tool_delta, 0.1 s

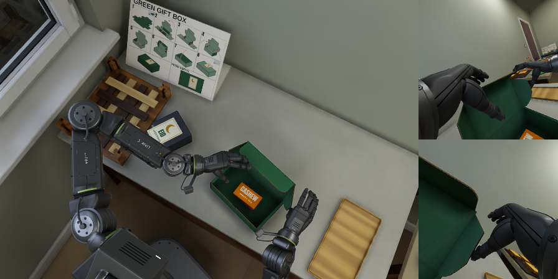R 287 1122 246, 33 62 71, 43 -77 47, 80, tips 13 -7 104, 18 86 105, 4 86 106, -11 86 102, -23 85 87. L 88 1072 323, 72 67 -18, -68 65 -33, 80, tips 12 7 104, 18 -86 105, 3 -85 105, -11 -85 103, -23 -83 89. Base. Camera 1316, 0 93 38, 100 0 0

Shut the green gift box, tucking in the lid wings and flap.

R500500500500500500499t501500500i500499500m500500500r500500500l499500500 L449512464493491505500t500500500i500500500m500500500r500500500l500498499 B500500500
